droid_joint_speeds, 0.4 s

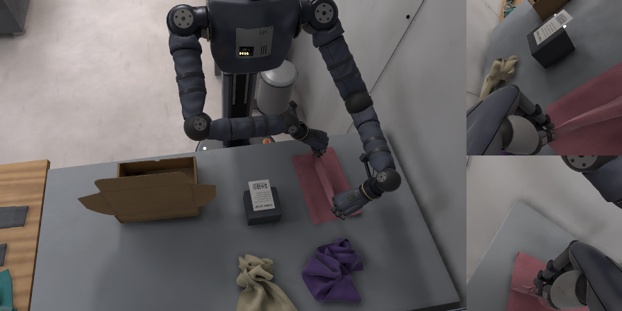R joints 64 2 -98 93 47 -39 23, 368 228 79, 3 16 -99, 17 97 17, 0, tips 13 42 124, 22 50 126, 2 49 126, -12 47 122, -28 49 109. L joints 48 25 -26 56 70 -87 -75, 617 244 79, 0 4 -100, -14 99 4, 0, tips 16 -39 125, 21 -51 126, 3 -46 125, -13 -47 122, -28 -49 109. Torso joints 798. Base. Camera 987 -211 1196, -49 9 -87, 14 99 3

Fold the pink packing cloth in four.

[0.03, 0.05, -0.11, -0.05, 0.18, -0.08, -0.12, 1.00, 0.000, 0.000, 0.000, 0.000, 0.000, 0.000, 0.000, 0.000, 0.000, 0.000, 0.000, 0.000, 0.000, 0.000, 0.000, -0.03, -0.15, -0.02, -0.17, -0.03, 0.17, -0.09, 1.00, 0.000, 0.000, 0.000, 0.000, 0.000, 0.000, 0.000, 0.000, 0.000, 0.000, 0.000, 0.000, 0.000, 0.000, 0.000, 0.000, 0.000, 0.000, 0.000]
